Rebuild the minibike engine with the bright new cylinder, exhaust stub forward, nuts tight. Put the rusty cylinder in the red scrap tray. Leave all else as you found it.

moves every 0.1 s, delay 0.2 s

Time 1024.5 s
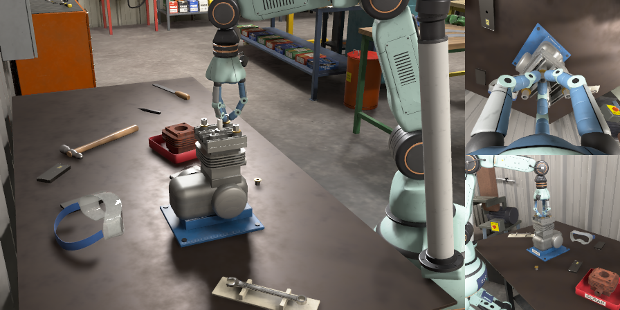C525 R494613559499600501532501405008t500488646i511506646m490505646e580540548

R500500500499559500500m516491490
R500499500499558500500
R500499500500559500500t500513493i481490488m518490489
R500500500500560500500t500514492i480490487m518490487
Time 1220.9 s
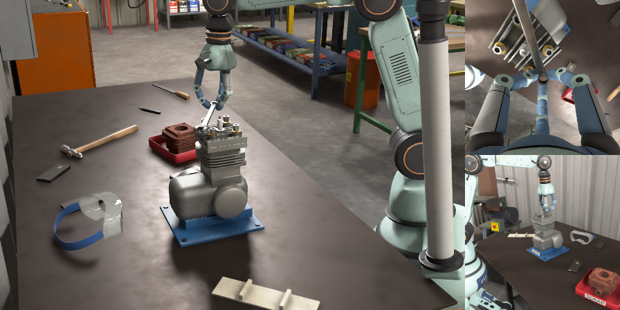C525 R487606562494600498441498581015t500485646i515508646m489507646e577541549

Rt502514493
Rt502514492i481488487
R499500499t502514492
R497500496500499500500t502514492
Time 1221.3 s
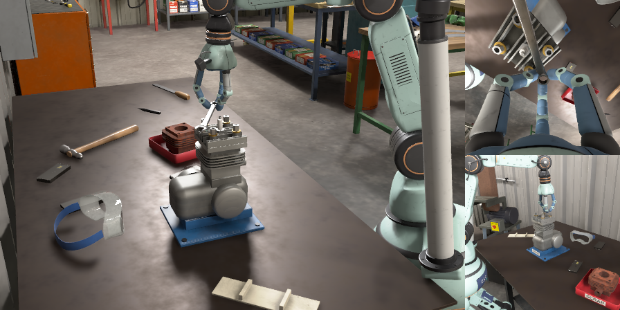C525 R487606562494600498441498581015t500485646i515508646m488506646e577541549

R494501492501498499500t502514493i482488489
R491503487502498498500t502514493m510495495
R488504485503497497500t502514493
R488506485503497497500t502514492i481487487
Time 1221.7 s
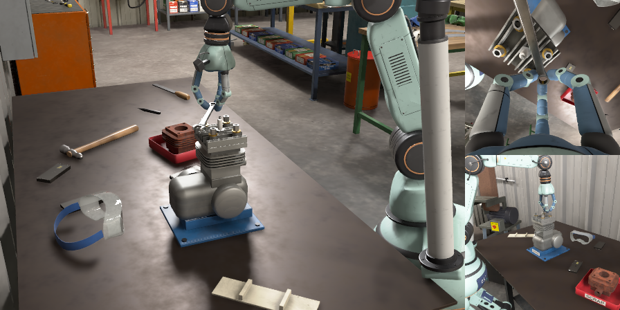C525 R485607559495600499440498580015t500485646i514508646m488506646e574542549

R491507488502497498500t502514493
R495508493501498499500t502514493i482488488
R499507498t502514493
R500504500t502514493
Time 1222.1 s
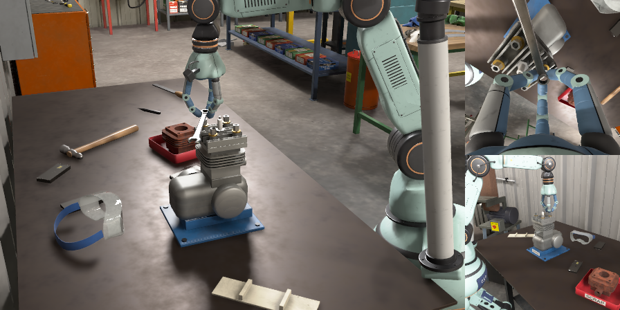C525 R481609554499600503437497577015t500485646i515508646m488507646e569544548

Rt502514493m509495496
R500500500t502514493
Rt502514493
Rt502514493
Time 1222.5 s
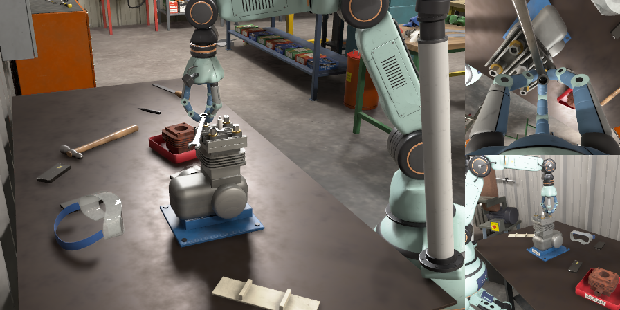C525 R481611553499600503436497577015t500484646i515508646m489507646e568545547

Rt502514493
Rt502514493
Rt502514493
Rt502514493
Rt502514493
